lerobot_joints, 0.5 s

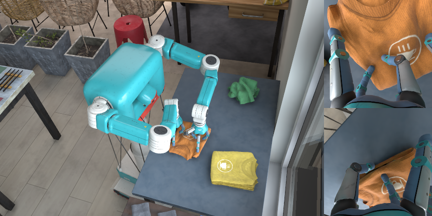R joints 90 20 -93 116 77 -73 96, 280 -6 27, 3 0 -100, 95 33 3, 25, tips 0 -19 123, 96 0 109, 0 19 123, -96 0 109. L joints 80 22 -80 89 -98 81 -79, 413 8 27, -3 -2 -100, -95 -31 4, 26, tips 0 20 124, 92 0 112, 0 -20 124, -92 0 112. Torso joints 416. Base. Camera 841 -870 1369, -40 54 -74, 87 48 -12
{"right_j1.pos": 89.5, "right_j2.pos": 20.4, "right_j3.pos": -93.3, "right_j4.pos": 116.1, "right_j5.pos": 77.3, "right_j6.pos": -72.8, "right_j7.pos": 96.4, "right_grip.pos": 20, "right_thumb_x.pos": 0.0, "right_thumb_y.pos": -19.1, "right_thumb_z.pos": 123.1, "right_index_x.pos": 95.8, "right_index_y.pos": 0.0, "right_index_z.pos": 109.0, "right_middle_x.pos": 0.0, "right_middle_y.pos": 19.4, "right_middle_z.pos": 123.5, "right_ring_x.pos": -96.1, "right_ring_y.pos": 0.0, "right_ring_z.pos": 108.7, "left_j1.pos": 79.8, "left_j2.pos": 21.7, "left_j3.pos": -80.1, "left_j4.pos": 88.7, "left_j5.pos": -98.2, "left_j6.pos": 80.8, "left_j7.pos": -79.3, "left_grip.pos": 21, "left_thumb_x.pos": 0.0, "left_thumb_y.pos": 19.6, "left_thumb_z.pos": 123.6, "left_index_x.pos": 92.1, "left_index_y.pos": 0.0, "left_index_z.pos": 112.1, "left_middle_x.pos": 0.0, "left_middle_y.pos": -20.2, "left_middle_z.pos": 123.8, "left_ring_x.pos": -92.1, "left_ring_y.pos": 0.0, "left_ring_z.pos": 112.1, "t1.pos": 416.1, "forward.pos": 0.0, "left.pos": 0.0, "turn_left.pos": 0.0}

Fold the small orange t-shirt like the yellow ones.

{"right_j1.pos": 92.7, "right_j2.pos": 23.6, "right_j3.pos": -89.8, "right_j4.pos": 120.1, "right_j5.pos": 81.3, "right_j6.pos": -75.4, "right_j7.pos": 96.5, "right_grip.pos": 20, "right_thumb_x.pos": 0.0, "right_thumb_y.pos": -19.2, "right_thumb_z.pos": 123.1, "right_index_x.pos": 96.1, "right_index_y.pos": 0.0, "right_index_z.pos": 108.7, "right_middle_x.pos": 0.0, "right_middle_y.pos": 20.0, "right_middle_z.pos": 122.8, "right_ring_x.pos": -96.6, "right_ring_y.pos": 0.0, "right_ring_z.pos": 108.7, "left_j1.pos": 83.2, "left_j2.pos": 21.8, "left_j3.pos": -77.6, "left_j4.pos": 89.0, "left_j5.pos": -94.9, "left_j6.pos": 83.8, "left_j7.pos": -78.7, "left_grip.pos": 19, "left_thumb_x.pos": 0.0, "left_thumb_y.pos": 19.1, "left_thumb_z.pos": 123.1, "left_index_x.pos": 95.6, "left_index_y.pos": 0.0, "left_index_z.pos": 108.8, "left_middle_x.pos": 0.0, "left_middle_y.pos": -19.8, "left_middle_z.pos": 123.2, "left_ring_x.pos": -95.9, "left_ring_y.pos": 0.0, "left_ring_z.pos": 108.3, "t1.pos": 416.1, "forward.pos": -0.3, "left.pos": 0.0, "turn_left.pos": 0.0}
